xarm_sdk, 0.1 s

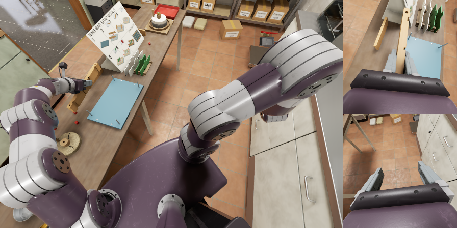R 98 -584 233, 49 -64 -59, -77 -64 6, 94. L 694 64 162, 52 -51 -69, -71 -70 -1, 22. Base. Camera -5 -36 771, 39 -26 -88, -56 -83 0
right.set_servo_cartesian([98.2, -584.0, 232.7, 174.5, -53.3, -45.9])
right.set_gripper_position(850)
left.set_servo_cartesian([693.9, 64.5, 162.3, -179.0, -46.5, -46.0])
left.set_gripper_position(198)
base.move(0.0, 0.0, 0.0)

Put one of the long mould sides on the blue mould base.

right.set_servo_cartesian([98.2, -584.4, 232.5, 174.5, -53.3, -45.9])
left.set_servo_cartesian([693.7, 64.3, 162.9, -178.9, -46.5, -46.1])
left.set_gripper_position(0)
base.move(-1.8, 14.4, -3.3)
